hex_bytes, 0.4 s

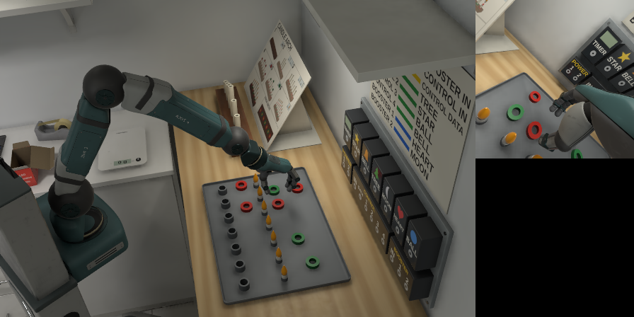R 37 1053 1127, 0 100 0, 98 0 19, 46, tips 15 16 125, 24 77 125, 7 78 125. Base. Camera 1131, -5 64 77, 100 7 0

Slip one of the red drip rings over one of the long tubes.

81181BA128008008009EE8018618008007BF8007F47B2801800800800
